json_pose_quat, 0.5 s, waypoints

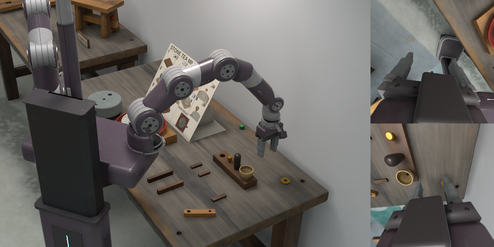R 376 -547 124, 1 1 -100, 83 -56 0, 54. L 300 354 244, 0 0 -100, -1 -100 0, 94. Base. Camera -1357 -890 1395, 78 31 -55, 37 -93 0
{"right": {"position": [0.376, -0.547, 0.124], "rotation": [0.003, -0.883, -0.468, -0.008], "gripper": 0.054}, "left": {"position": [0.300, 0.354, 0.244], "rotation": [0.002, 1.000, -0.004, 0.001], "gripper": 0.094}, "base": [0.000, 0.000, 0.000]}

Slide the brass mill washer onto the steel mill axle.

{"right": {"position": [0.365, -0.631, 0.042], "rotation": [-0.003, -0.898, -0.440, -0.004]}, "left": {"position": [0.301, 0.353, 0.244], "rotation": [0.001, 1.000, -0.004, 0.001]}}
